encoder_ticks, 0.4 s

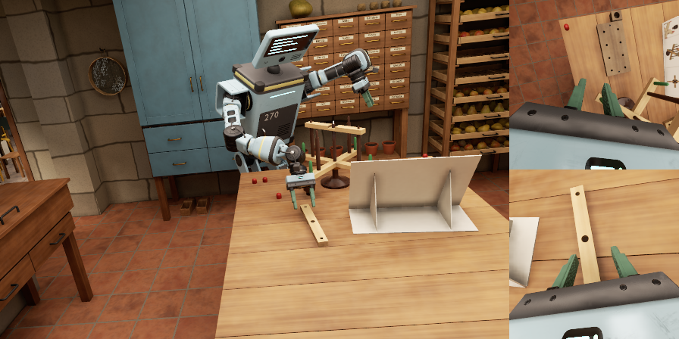R joints 92 36 -76 62 39 -64 -116, 720 -390 865, 53 -32 -78, -49 -87 2, 60. L joints 137 37 -97 100 -95 93 -91, 558 206 1124, 37 19 -91, 47 -88 1, 30. Torso joints 438. Base. Camera 1759 -1282 1567, -78 51 -36, 58 81 -11
3091,2460,1180,2757,2496,1323,733,60,3605,2466,940,3190,969,3107,1018,30,438,0,0,2048

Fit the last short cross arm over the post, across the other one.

3062,2419,1183,2699,2476,1375,759,60,3604,2466,940,3190,969,3107,1018,30,438,0,0,2048
